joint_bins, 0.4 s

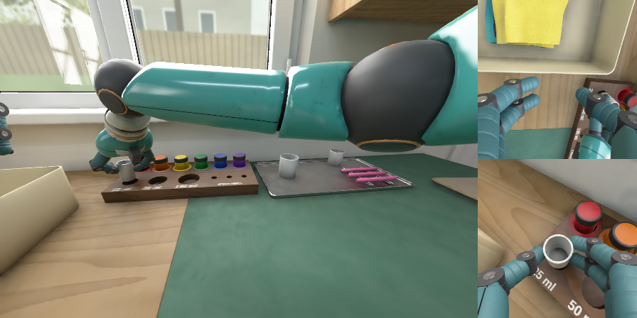R joints 77 10 -59 69 36 -58 130, 594 174 75, 58 42 -70, 59 -81 0, 26, tips 0 -21 146, 12 22 147, -12 21 147. L joints 103 81 -91 116 -85 72 56, 446 264 163, 18 -1 -98, 98 0 18, 42, tips 0 30 145, 12 -29 147, -12 -29 147. Torso joints 481. Base. Head -12 22. Camera 199 -19 234, 91 -19 -37, -21 -98 0

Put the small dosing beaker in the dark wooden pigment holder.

128 127 128 126 128 129 128 22 128 128 128 128 128 128 128 128 128 128 128 128 128 128 128 128 84 128 128 128 128 128 128 128 128 128 128 128 128 128 128 128
